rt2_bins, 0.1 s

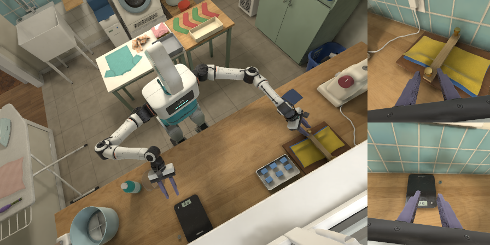R 556 -343 244, 67 -21 -71, -30 -95 0, 44. L 718 520 84, 60 37 -70, 52 -85 0, 44. Base. Camera 715 -154 1230, -42 9 -90, 56 81 -18

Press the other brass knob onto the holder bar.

0 128 128 128 128 128 128 167 119 122 138 128 128 128 167 128 128 128
